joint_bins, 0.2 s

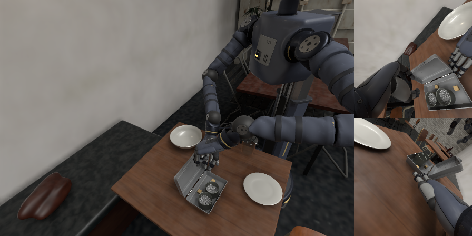R joints 46 1 -93 72 -153 38 -149, 427 187 727, 4 6 -100, 50 86 7, 29, tips 56 104 74, 27 142 97, 5 154 102, -17 145 98, -40 121 88. L joints 39 76 -58 114 48 -39 12, 513 349 913, 21 20 -96, -84 54 -7, 17, tips 15 -25 124, 15 -69 125, 6 -44 74, -10 -40 66, -21 -39 59. Torso joints 736. Camera 639 769 1467, -9 -80 -60, -98 17 -9

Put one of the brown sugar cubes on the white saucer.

128 128 128 128 128 128 128 80 128 128 128 128 126 128 128 128 128 128 128 128 128 128 128 125 128 125 129 128 133 122 37 128 128 128 128 127 128 128 128 128 128 128 128 128 128 128 128
